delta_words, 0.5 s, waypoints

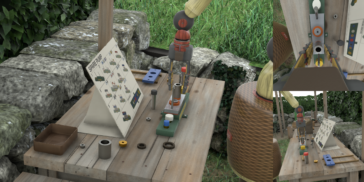R 204 686 1759, 0 100 0, -97 0 26, 45. Base. Camera 804, 2 38 93, 100 -5 0

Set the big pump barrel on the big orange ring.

R left 5 up 60 near 9 tipaway 0 open 19 B500499500
